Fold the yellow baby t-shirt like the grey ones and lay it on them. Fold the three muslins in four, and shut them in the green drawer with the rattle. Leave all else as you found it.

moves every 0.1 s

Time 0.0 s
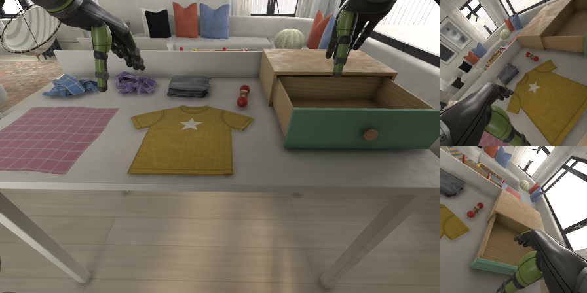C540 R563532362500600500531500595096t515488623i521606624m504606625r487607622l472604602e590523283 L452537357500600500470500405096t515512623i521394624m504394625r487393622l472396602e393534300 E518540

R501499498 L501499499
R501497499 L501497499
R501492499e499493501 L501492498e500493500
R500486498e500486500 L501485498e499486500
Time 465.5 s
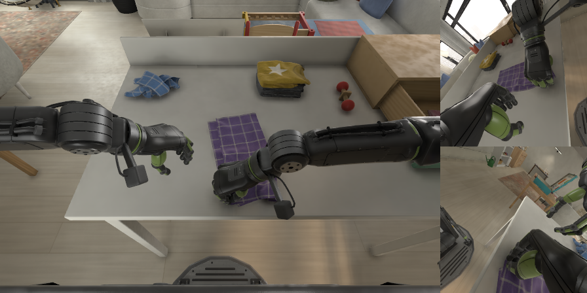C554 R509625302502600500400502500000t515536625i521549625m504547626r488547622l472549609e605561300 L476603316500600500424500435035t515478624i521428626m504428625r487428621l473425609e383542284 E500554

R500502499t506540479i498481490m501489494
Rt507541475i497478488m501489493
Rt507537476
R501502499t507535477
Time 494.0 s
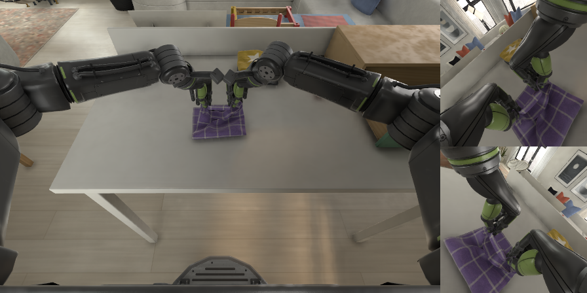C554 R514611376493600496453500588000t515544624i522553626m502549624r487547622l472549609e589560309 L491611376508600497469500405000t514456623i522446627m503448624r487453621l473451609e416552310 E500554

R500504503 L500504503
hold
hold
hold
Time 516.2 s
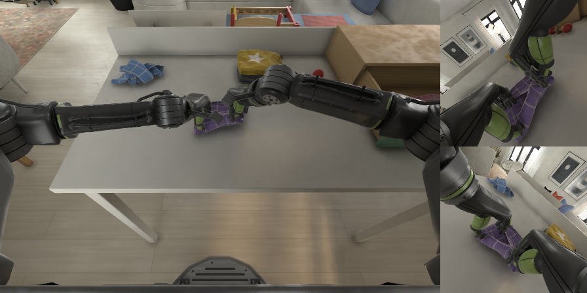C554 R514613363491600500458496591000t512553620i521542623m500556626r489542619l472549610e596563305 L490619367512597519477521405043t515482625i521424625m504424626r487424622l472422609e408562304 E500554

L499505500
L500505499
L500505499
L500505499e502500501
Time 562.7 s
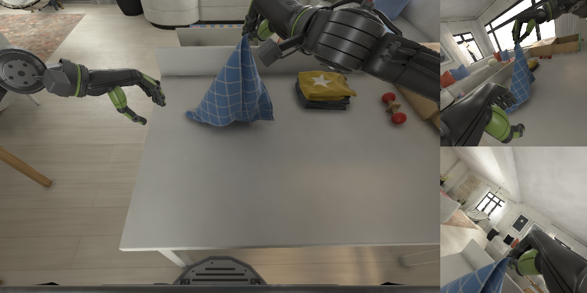C554 R519549365470573561468432566000t514541624i522549625m504548626r487547622l472549609e611550296 L462582339543590495440524424045t515483624i521424625m504423625r487423622l472420609e374548268 E500554

R503470485505500502500 L504499491498500496500
R503471485505500503500 L504499491498500496500
R503470486505500503500e503488496 L504499490497500496500
R502470486505500503500 L505499491497500496500
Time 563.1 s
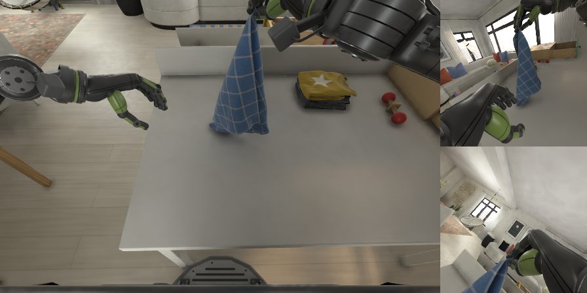C554 R520536360468567567471426560000t514541624i522549625m504548626r487547622l472549609e613545294 L464581335548587491441525423045t515483624i521424625m504423625r487423622l472420609e374549266 E500554

R502470486505500502500 L505499491498500496500
R503470486505500502500 L504499491498500496500
R503470486505499503500 L504500491497500496500
R502470486506499503500 L504499492497499496500
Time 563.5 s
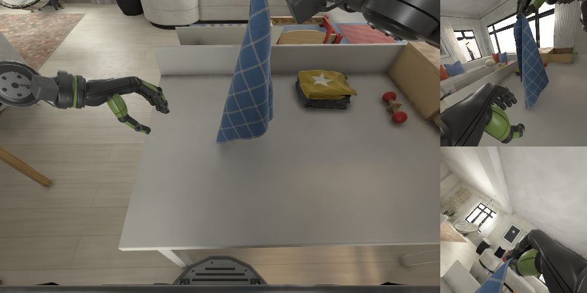C554 R520524355466562571473421556000t514541624i522549625m504548626r487547622l472549609e614541293 L466581332552584489443525422045t515483624i521424625m504423625r487423622l472420609e373549265 E500554

R502470486506500503500 L505499492498499496500
R502472486505500503500e501486496 L505500492498500496500
R502477489504500502500e502488496 L504500494498500496500
R502482492503500501500e500494499 L502499496
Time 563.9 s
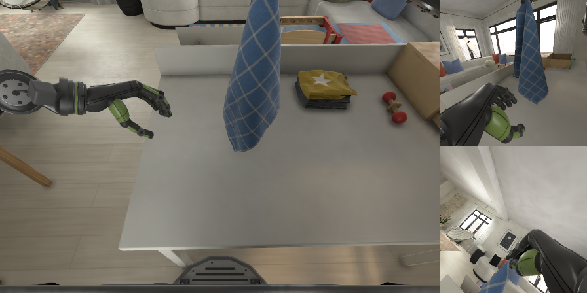C554 R521511349463554576476416548000t514541624i522549625m504548626r487547622l472549609e615536292 L468581329558580486445526421045t515483624i521424625m504423625r487423622l472420609e372550263 E500554

R501490495 L501499497499500499500
hold
hold
hold
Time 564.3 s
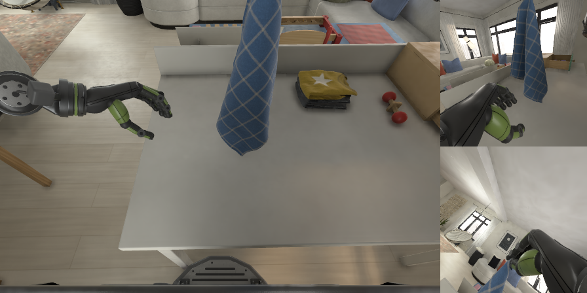C554 R521508348463553576476415547000t514542624i522549625m504548626r487547622l472549609e614535292 L468581328559579485445526420045t515483624i521424625m504423625r487423622l472420609e372550263 E500554

L501499499
hold
hold
hold
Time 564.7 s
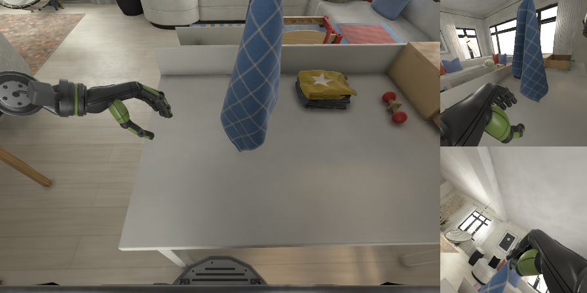C554 R521508348463553576476415547000t514542624i522549625m504548626r487547622l472549609e614535292 L468581328559579485445526420045t515483624i521424625m504423625r487423622l472420609e372550263 E500554

hold
hold
hold
hold
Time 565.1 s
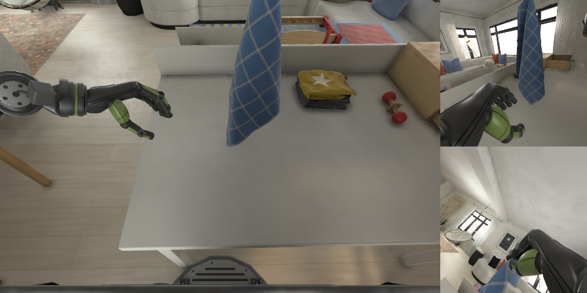C554 R521508348463553576476415548000t513542624i522549625m504548626r487547622l472549609e614535292 L468581328559579485445526420045t515483624i521424625m504423625r487423622l472420609e372550263 E500554

hold
hold
hold
hold
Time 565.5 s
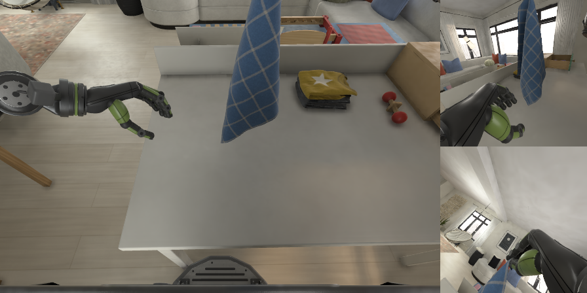C554 R521508348463553576476415548000t513542624i522549625m504548626r487547622l472549609e614535292 L468581328559579485445526420045t515483624i521424625m504423625r487423622l472420609e372550263 E500554

hold
hold
hold
hold
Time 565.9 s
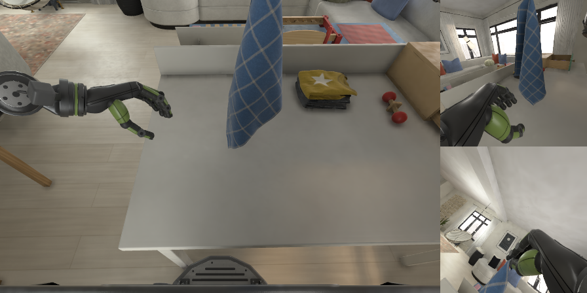C554 R521508348463553576476415547000t513542624i522549625m504548626r487547622l472549609e614535292 L468581328559579485445526420045t515483624i521424625m504423625r487423622l472420609e372550263 E500554

hold
hold
hold
hold
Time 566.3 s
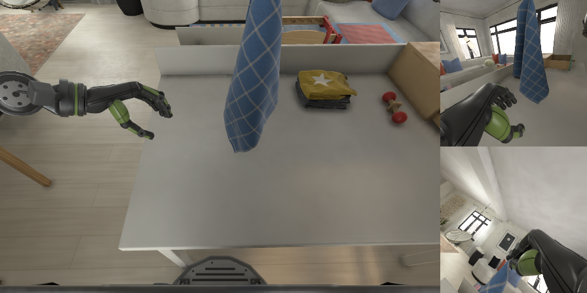C554 R521508348463553576476415547000t513542624i522549625m504548626r487547622l472549609e614535292 L468581328559579485445526420045t515483624i521424625m504423625r487423622l472420609e372550263 E500554

hold
hold
hold
hold
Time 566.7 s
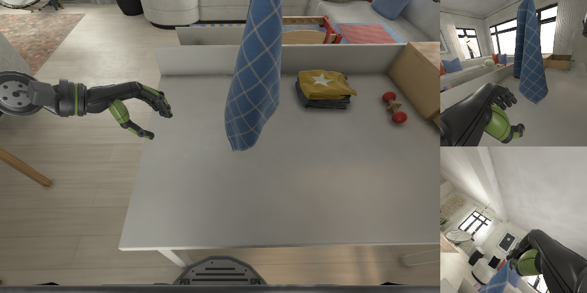C554 R521508348463553576476415547000t513542624i522549625m504548626r487547622l472549609e614535292 L468581328559579485445526420045t515483624i521424625m504423625r487423622l472420609e372550263 E500554

hold
hold
hold
hold
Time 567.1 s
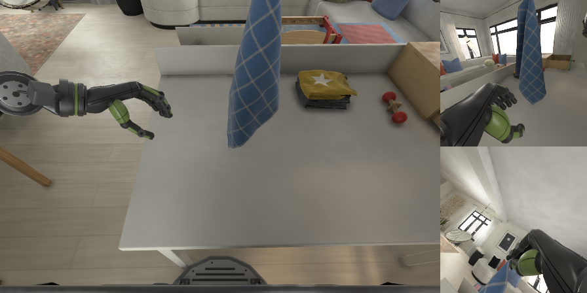C554 R521508348463553576476415547000t513542624i522549625m504548626r487547622l472549609e614535292 L468581328559579485445526420045t515483624i521424625m504423625r487423622l472420609e372550263 E500554

hold
hold
hold
hold
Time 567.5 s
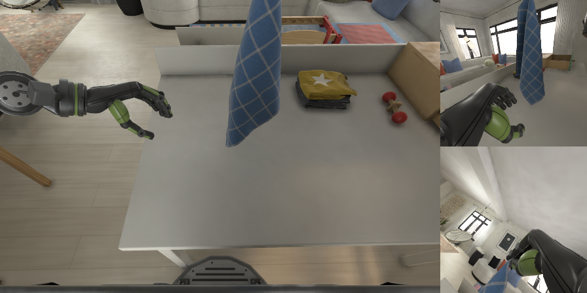C554 R521508348463553576476415547000t513542624i522549625m504548626r487547622l472549609e614535292 L468581328559579485445526420045t515483624i521424625m504423625r487423622l472420609e372550263 E500554

hold
hold
hold
hold
